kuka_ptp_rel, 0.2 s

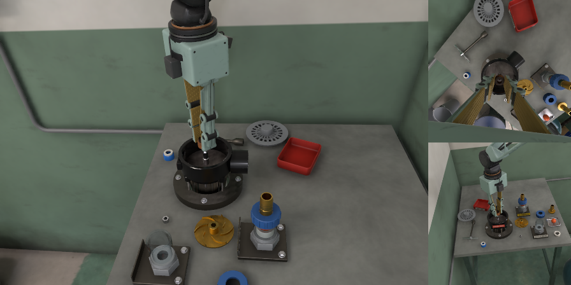R joints -36 62 66 0 52 0, 830 591 954, 0 0 -100, 59 -81 0, 28. Torso joints 257. Camera 941 -37 1426, -11 78 -61, 99 9 -6

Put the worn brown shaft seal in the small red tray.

PTP_REL {A1 0.00, A2 -0.21, A3 0.00, A4 0.00, A5 0.21, A6 0.00}
GRIP(0.0)
